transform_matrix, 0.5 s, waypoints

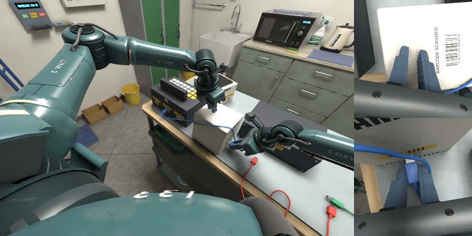R 500 -11 57, 15 49 -86, 96 -27 1, 17. L 531 123 184, 30 -19 -93, -53 -85 0, 14. Base. Head 30 45. Camera 98 40 540, 62 35 -71, 50 -87 0
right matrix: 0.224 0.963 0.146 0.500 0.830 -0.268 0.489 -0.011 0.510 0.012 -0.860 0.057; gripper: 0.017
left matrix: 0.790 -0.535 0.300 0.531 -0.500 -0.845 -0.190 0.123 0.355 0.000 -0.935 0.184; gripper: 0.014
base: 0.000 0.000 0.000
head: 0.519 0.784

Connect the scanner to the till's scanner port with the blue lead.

right matrix: 0.224 0.964 0.145 0.502 0.824 -0.267 0.499 -0.003 0.520 0.007 -0.854 0.057; gripper: 0.007
left matrix: 0.793 -0.535 0.292 0.531 -0.500 -0.845 -0.189 0.123 0.348 0.004 -0.937 0.177
